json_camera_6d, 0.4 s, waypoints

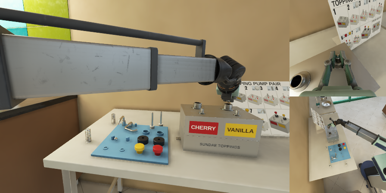R 373 8 597, 50 39 77, 81 12 -58, 14. Base. Camera 1100, 1 -98 -19
{"arm": {"position": [0.373, 0.008, 0.597], "rotation": [0.318, -0.912, 0.258, 0.805, 0.116, -0.582], "gripper": 0.014}, "base": [0.000, 0.000, 0.000]}

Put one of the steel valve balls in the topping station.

{"arm": {"position": [0.372, 0.014, 0.598], "rotation": [0.318, -0.912, 0.258, 0.805, 0.116, -0.582], "gripper": 0.036}, "base": [0.000, 0.000, 0.000]}
